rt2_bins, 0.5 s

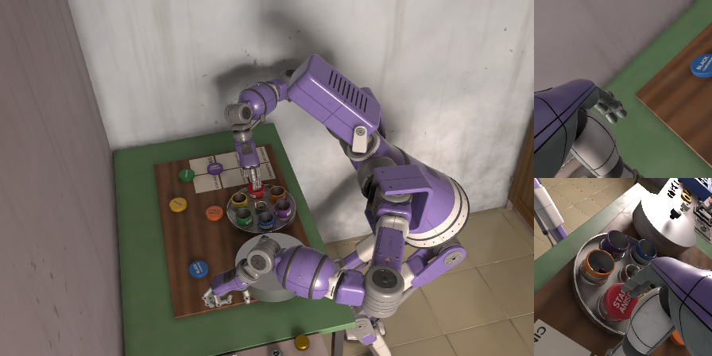R 412 -227 84, 1 -17 -99, -9 98 -17, 92, tips 15 -5 124, 23 102 125, 6 102 126, -10 40 66. L 560 301 116, 0 0 -100, -99 17 0, 79, tips 15 1 125, 24 -93 126, 6 -94 126, -10 -40 66. Base. Camera 572 1262 1396, -10 -74 -67, -98 18 -5

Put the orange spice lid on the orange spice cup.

0 179 157 150 144 130 128 18 128 128 128 129 125 128 128 123 128 128 128 128 128 128 128 128 128 128 45 128 128 128 128 128 128 128 128 128 128 128 128 128 128 128
